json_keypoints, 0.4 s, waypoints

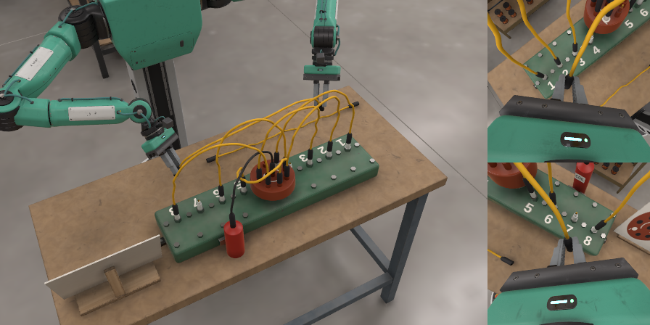R 596 -140 175, 57 23 -79, 59 -78 20, 16. L 602 371 227, 50 -32 -81, -71 -68 -17, 16. Base. Camera 1676 -382 1320, -63 27 -72, 44 89 -5
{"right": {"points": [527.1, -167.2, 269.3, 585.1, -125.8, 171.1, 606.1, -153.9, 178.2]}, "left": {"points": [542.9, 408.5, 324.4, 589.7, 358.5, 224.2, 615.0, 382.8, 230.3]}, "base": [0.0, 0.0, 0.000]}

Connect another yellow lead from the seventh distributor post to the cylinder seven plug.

{"right": {"points": [535.9, -174.6, 256.0, 618.3, -131.5, 179.5, 627.1, -149.3, 181.6]}, "left": {"points": [548.5, 255.3, 312.5, 619.6, 199.8, 232.8, 631.5, 215.8, 234.7]}}
